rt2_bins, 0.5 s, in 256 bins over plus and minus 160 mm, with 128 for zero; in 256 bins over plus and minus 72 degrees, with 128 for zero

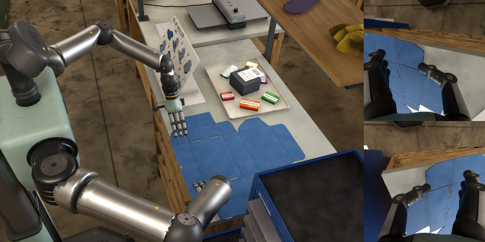R 523 -223 17, 4 40 -92, 12 91 40, 63, tips 0 4 137, 23 84 142, 0 84 142, -23 84 142. L 574 196 19, -5 -40 -92, 11 91 -40, 63, tips 0 -4 137, 23 -84 142, 0 -84 142, -23 -84 142. Base. Camera 157 -859 1225, 27 64 -72, 92 -40 -1

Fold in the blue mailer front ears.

0 128 132 118 124 128 128 128 128 128 128 128 128 128 128 128 128 128 128 128 127 124 117 131 128 128 128 128 128 128 128 128 128 128 128 128 128 128 128 128 128 128
